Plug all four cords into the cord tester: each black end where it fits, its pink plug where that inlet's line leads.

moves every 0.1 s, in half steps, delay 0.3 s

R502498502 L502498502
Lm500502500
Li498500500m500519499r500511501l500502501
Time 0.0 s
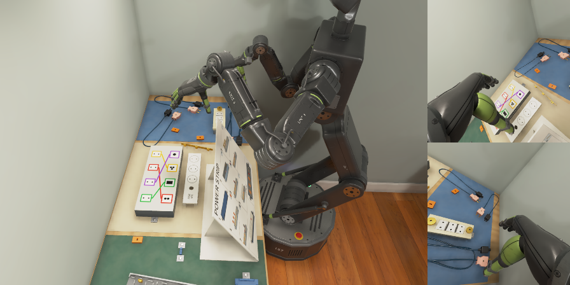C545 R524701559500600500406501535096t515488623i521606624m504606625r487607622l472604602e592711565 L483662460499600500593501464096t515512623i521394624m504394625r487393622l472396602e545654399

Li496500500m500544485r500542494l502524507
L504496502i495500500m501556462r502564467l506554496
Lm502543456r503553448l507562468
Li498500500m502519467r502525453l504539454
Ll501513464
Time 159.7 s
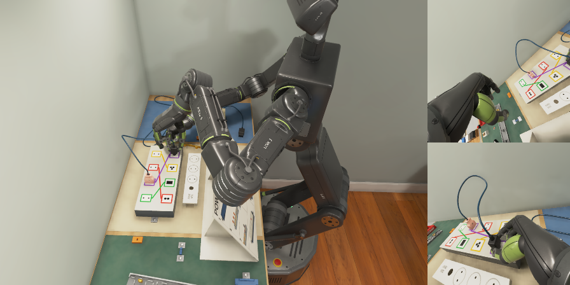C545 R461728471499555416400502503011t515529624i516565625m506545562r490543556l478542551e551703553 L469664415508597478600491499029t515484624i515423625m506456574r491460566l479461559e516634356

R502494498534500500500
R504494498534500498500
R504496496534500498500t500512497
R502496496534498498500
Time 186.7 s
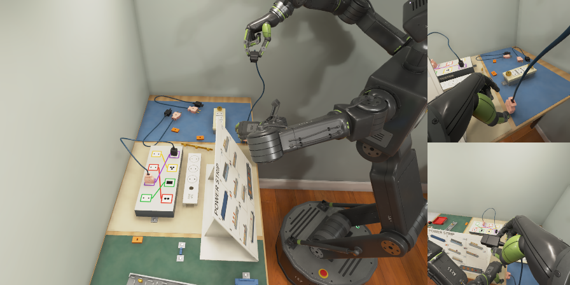C545 R535627485491582443401500515010t515530623i516565625m506545563r490543556l478542551e631608543 L536723494499584555599510487034t515487624i515419625m506456574r491459566l479461559e539650401

hold
hold
L501518510496496498500
L499536522492494494500
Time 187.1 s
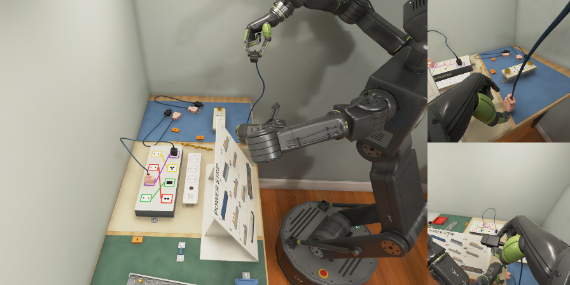C545 R535627485491582443401500515010t515530623i516565625m506545563r490543556l478542551e631608543 L536725495499584554599510487034t515487624i515419625m506456574r491459566l479461559e539652403

L502540526494496496500
L501532522e502530526
L503522514
L502512506
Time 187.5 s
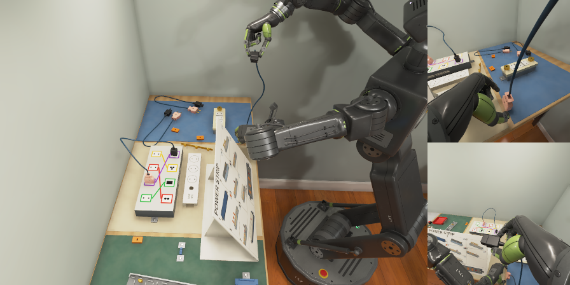C545 R535627485491582443401500515010t515530623i516565625m506545563r490543556l478542551e631608543 L536730498499586551599507489034t515487624i515419625m506456574r491459566l479461559e538654407

L502504502
hold
hold
Lt500494500i500505500
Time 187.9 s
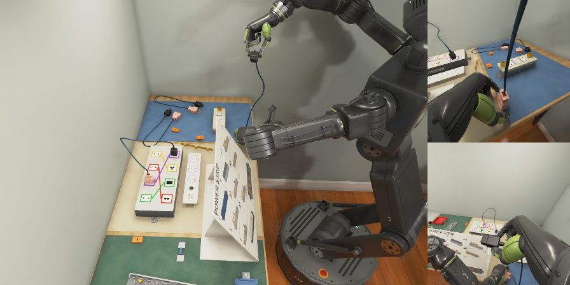C545 R535627485491582443401500515010t515530623i516565625m506545563r490543556l478542551e631608543 L535735500499586551599507489034t515487624i515419625m506456574r491459566l479461559e538659411

hold
Li500505500
Lt500496500i500505500
Lt500496500i500505500
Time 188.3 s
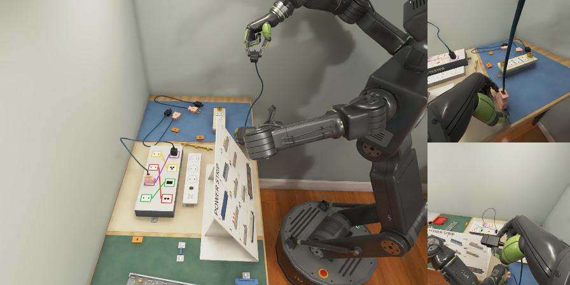C545 R535627485491582443401500515010t515530623i516565625m506545563r490543556l478542551e631608543 L535735500499586551599507489031t515485625i515422625m506456574r491459566l479461559e538659412

Lt500496500i500505500
Lt500496500i500505500
Lt500496500i500505500
Lt500495500i500505500
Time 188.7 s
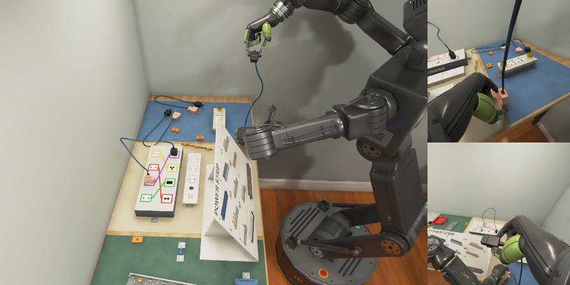C545 R535627485491582443401500515010t515530623i516565625m506545563r490543556l478542551e631608543 L535735500499586551599507489023t515480625i515428625m506457574r491459566l479461559e538659412

Lt500493498i501508498
Rt505536483 Lt501477493i503523492m500500497r499500498l500499498
Lt504464485i506536484r500500497l501500497
Lt505460483i507538482m500500497l501500497
Lt505459482i507538481m500500497r500500497l501500498
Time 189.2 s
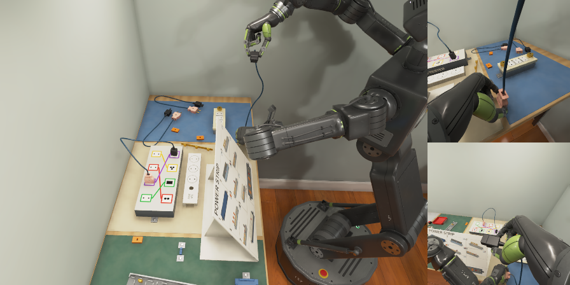C545 R535627485491582443401500515010t515530623i516565625m506545563r490543556l478542551e631608543 L535735500499586551599507489018t515477625i515431626m506457574r491459566l479461559e538659412

Lm500500497r500500497l500500498
Li507539481m500500497l500500498
Lt505461483m500500497r500500497l500500498
hold
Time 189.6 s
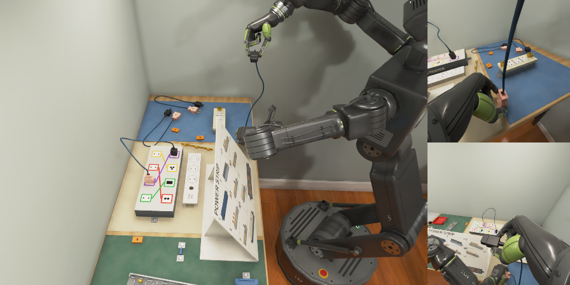C545 R535627485491582443401500515010t516530624i516565625m506545563r490543556l478542551e631608543 L535735500499586551599507489015t515475624i515432625m506456571r490460563l479461556e538659412

Lm500500497r500499497l500499498
R506498502502500500500 L504496502
R521498511508504500500e514482505 L506484506500502500500m500500497l500499498
R540498524516506497500e529466512 L511470511502506500500m500499498r499499498
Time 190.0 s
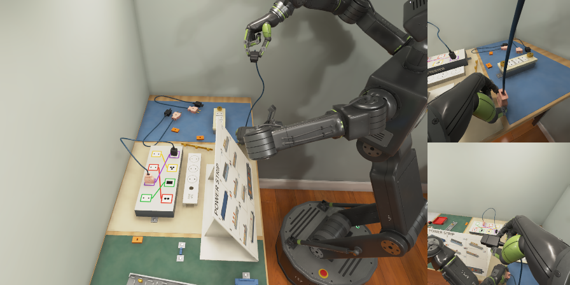C545 R535627485491582443401500515010t516530624i516565625m506545563r490543556l478542551e631608543 L535735500499586551599507489015t515475624i516432625m506456567r490460559l479461554e538659412

R558500537526510494500e543456517 L517454517502508500500
R573504546532512494500e551452521 L521442523504512498500
R586508555540516492500e561446516 L524426529504514498500m500499499r500499499l500499499
R596514564545518487500e567442510 L526416530504518498500
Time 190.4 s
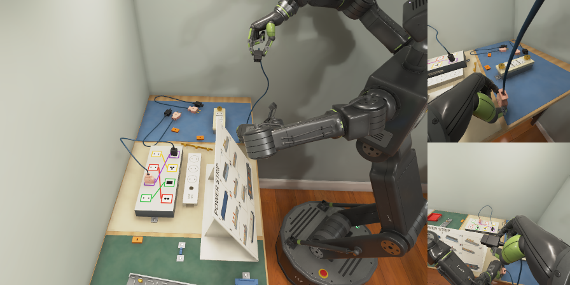C545 R540627489491586450402501519010t516530624i516565625m506545563r490543556l478542551e634604544 L537732502501586552599507487016t515475624i516432625m506456564r490459557l479459552e538658411

R600518568547518483500e564446504 L528412532506520498500
R600518568547518481500e560450498 L528410534506518498500
R600520568547520481500e556456493 L530410536506518498500
R600520570547520479500e551462489 L530408538506520498500
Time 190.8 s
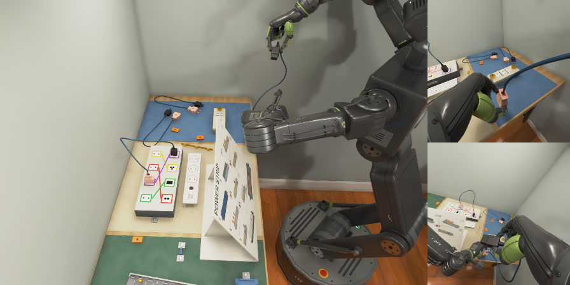C545 R558631502493597478405500530010t516530624i516565625m506545563r490543556l478542551e648593548 L542716508508584553597506475016t515475624i516432625m506455563r490458556l478458551e537651410

R598522570547518475500e543468487 L530406536506520498500
R598522570545518475500e537472486 L532402538506520498500
R598524570544520473500e533476486 L533402540504522496500
R599524572542520471500e527480486 L533400540504522496500
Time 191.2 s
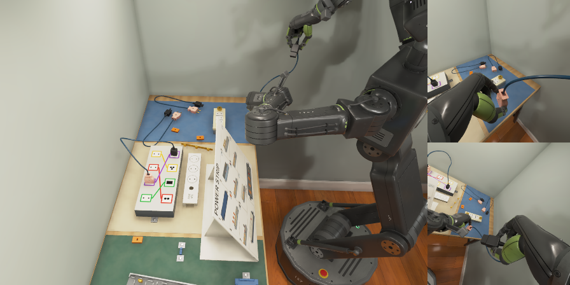C545 R580635519507599512410501544010t516530624i516565625m506545563r490543556l478542551e661583548 L548697516517582555593506462016t515475624i516432625m506455563r490458556l478458551e536642411

R597526572542518469500e521484487 L533394542506522496500
R596526570540518469500e517488489 L533390544506522496500
R590526567538518470500e509492491 L535394542506522496500
R582522561534516472500e507488484 L535396540506522496500
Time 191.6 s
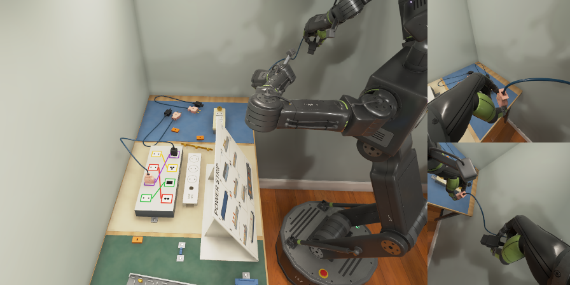C545 R601640535528587540417501556010t516530624i516565625m506545563r490543556l478542551e669578545 L555676524528579554586505448016t515474624i516432625m506455563r490458556l478458551e536631414

R565518550527514476500e503488484 L530410536504518496500
R548512535519510483500e499494490 L526428528504516496500t506461482r500499500
R529506520511506489500 L519448521502512496500
R517502509506502494500 L511466513502506498500
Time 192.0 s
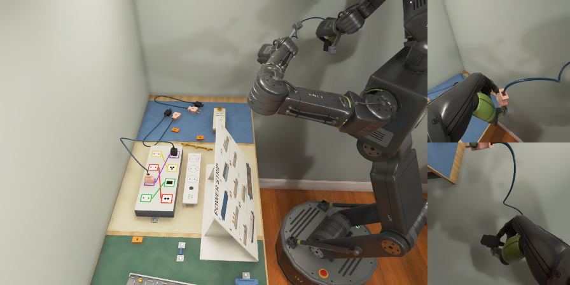C545 R620644550550567555425502566010t516530624i516565625m506545563r490543556l478542551e673575543 L562653533539576552576505435016t515474624i516432625m506455563r490458556l478458551e538620418

R508500504 L506480506
R504500500
hold
hold
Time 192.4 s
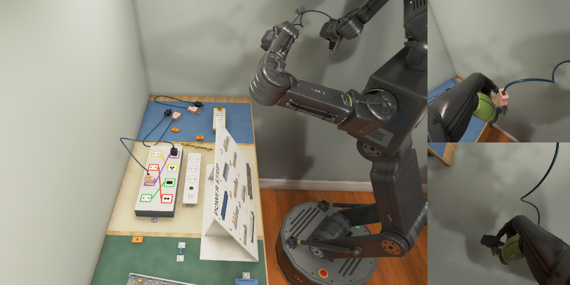C545 R626646554557559558427502569010t516530624i516565625m506545563r490543556l478542551e673575542 L566644537544575550572504430016t516474624i516432625m506455563r490457556l478458551e539615423

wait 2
L504500500
hold
L504500498
hold
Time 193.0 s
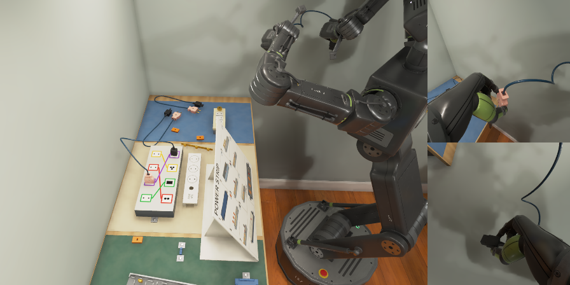C545 R626646554557559558427502569010t516530624i516565625m506545563r490543556l478542551e673575542 L566643537544575550572504430016t516474624i516432625m506455563r490457556l478458551e540615423

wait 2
B501502502
B504507508
B509514516
B515523525
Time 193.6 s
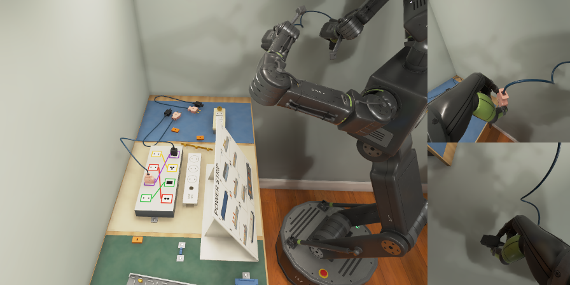C545 R626646554557559558427502569010t516530624i516565625m506545563r490543556l478542551e673575542 L566644537544575550572504430016t516474624i516432625m506455563r490457556l478458551e539615422

L490500497500502498500 B519531534
L490500495 B523538542
B526543548
B529549554
